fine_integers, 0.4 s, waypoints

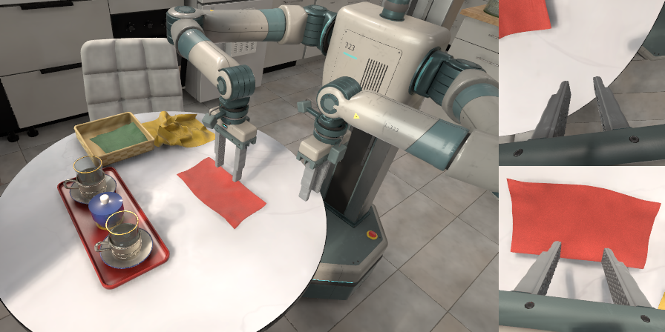R 568 -74 797, 0 0 -100, 0 -100 0, 62. L 490 140 837, 0 0 -100, -100 0 0, 35. Camera 1058 428 1409, -58 -50 -64, -72 69 11
56771,-7432,79716,31370,-68,-37,6196,49050,14021,83748,22236,-22181,25,3515

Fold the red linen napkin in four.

56464,-7402,76526,31387,68,83,6196,49046,14032,83745,22237,-22181,22,3515
